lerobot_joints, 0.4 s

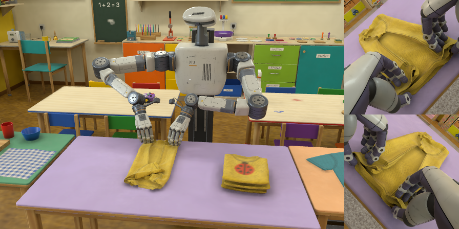R joints 77 76 -106 129 39 -35 58, 442 -230 18, 2 17 -99, 93 35 8, 16, tips 15 31 124, 21 62 125, 4 62 125, -13 60 122, -28 64 110. L joints 63 15 -90 111 25 -76 82, 449 -110 17, 2 -17 -99, -94 34 -8, 18, tips 15 -30 124, 21 -62 125, 4 -64 125, -13 -60 122, -27 -64 110. Torso joints 579. Camera 1933 89 752, -92 -13 -37, -13 99 -1
{"right_j1.pos": 77.5, "right_j2.pos": 76.5, "right_j3.pos": -105.8, "right_j4.pos": 128.7, "right_j5.pos": 38.9, "right_j6.pos": -34.9, "right_j7.pos": 58.2, "right_grip.pos": 17, "right_thumb_x.pos": 15.3, "right_thumb_y.pos": 31.1, "right_thumb_z.pos": 124.4, "right_index_x.pos": 21.2, "right_index_y.pos": 62.3, "right_index_z.pos": 125.2, "right_middle_x.pos": 3.8, "right_middle_y.pos": 62.5, "right_middle_z.pos": 124.7, "right_ring_x.pos": -12.6, "right_ring_y.pos": 60.2, "right_ring_z.pos": 122.0, "right_little_x.pos": -27.6, "right_little_y.pos": 63.5, "right_little_z.pos": 109.7, "left_j1.pos": 63.4, "left_j2.pos": 14.7, "left_j3.pos": -89.7, "left_j4.pos": 111.5, "left_j5.pos": 24.7, "left_j6.pos": -76.3, "left_j7.pos": 82.0, "left_grip.pos": 19, "left_thumb_x.pos": 15.2, "left_thumb_y.pos": -29.8, "left_thumb_z.pos": 124.2, "left_index_x.pos": 20.8, "left_index_y.pos": -62.2, "left_index_z.pos": 125.2, "left_middle_x.pos": 3.9, "left_middle_y.pos": -63.7, "left_middle_z.pos": 124.8, "left_ring_x.pos": -12.7, "left_ring_y.pos": -60.0, "left_ring_z.pos": 121.7, "left_little_x.pos": -27.5, "left_little_y.pos": -64.5, "left_little_z.pos": 109.6, "t1.pos": 578.8}

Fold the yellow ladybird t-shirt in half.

{"right_j1.pos": 77.4, "right_j2.pos": 76.4, "right_j3.pos": -106.0, "right_j4.pos": 128.4, "right_j5.pos": 39.3, "right_j6.pos": -34.8, "right_j7.pos": 58.0, "right_grip.pos": 3, "right_thumb_x.pos": 15.4, "right_thumb_y.pos": 38.3, "right_thumb_z.pos": 124.5, "right_index_x.pos": 21.2, "right_index_y.pos": 54.7, "right_index_z.pos": 125.3, "right_middle_x.pos": 3.8, "right_middle_y.pos": 55.4, "right_middle_z.pos": 125.4, "right_ring_x.pos": -12.6, "right_ring_y.pos": 50.6, "right_ring_z.pos": 121.2, "right_little_x.pos": -27.6, "right_little_y.pos": 53.7, "right_little_z.pos": 109.1, "left_j1.pos": 63.3, "left_j2.pos": 14.7, "left_j3.pos": -89.8, "left_j4.pos": 111.2, "left_j5.pos": 25.0, "left_j6.pos": -76.2, "left_j7.pos": 82.0, "left_grip.pos": 7, "left_thumb_x.pos": 15.3, "left_thumb_y.pos": -35.9, "left_thumb_z.pos": 124.3, "left_index_x.pos": 20.8, "left_index_y.pos": -55.3, "left_index_z.pos": 125.2, "left_middle_x.pos": 4.0, "left_middle_y.pos": -57.2, "left_middle_z.pos": 125.2, "left_ring_x.pos": -12.8, "left_ring_y.pos": -51.6, "left_ring_z.pos": 121.8, "left_little_x.pos": -27.6, "left_little_y.pos": -54.7, "left_little_z.pos": 109.7, "t1.pos": 578.4}
